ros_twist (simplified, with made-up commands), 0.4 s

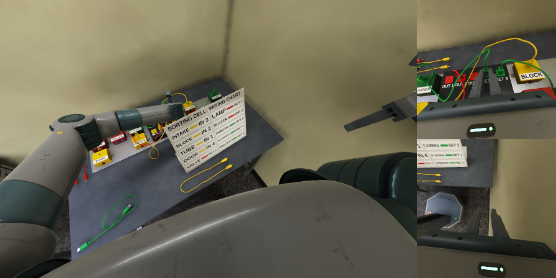R 227 -583 1147, 25 2 -97, 8 -100 0, 28. L 767 13 877, 72 15 -68, 20 -98 0, 13. Base. Head -19 58. Camera 118 -25 1524, 49 -17 -85, -33 -95 0

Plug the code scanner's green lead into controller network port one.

right_twist: {linear: {x: -0.001, y: 0.000, z: 0.000}, angular: {x: 0.00, y: 0.00, z: 0.00}}
right_gripper: {position: 0.028}
left_twist: {linear: {x: 0.000, y: 0.000, z: -0.016}, angular: {x: 0.00, y: 0.00, z: 0.00}}
left_gripper: {position: 0.000}
cmd_vel: {linear: {x: 0.000, y: 0.000}, angular: {z: 0.000}}
head: {pan: 0.00, tilt: 0.00}
